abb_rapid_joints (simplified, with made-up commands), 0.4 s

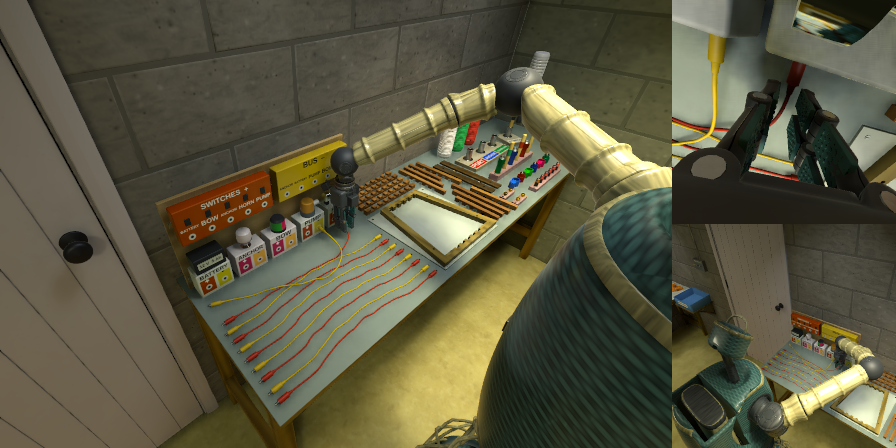R joints 104 27 56 90 -75 -64 49, 803 -99 44, -2 0 -100, 11 -99 0, 20. Torso joints 621. Camera 100 458 762, 63 -46 -63, -59 -81 1
MoveAbsJ [104.3,27.4,55.5,90.4,-74.9,-63.8,49.2], v10, fine, tool0;
g_MoveTo 20.0;
Set_torso [621.3];

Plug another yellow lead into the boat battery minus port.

MoveAbsJ [106.7,27.7,56.5,94.7,-74.7,-65.0,49.2], v150, fine, tool0;
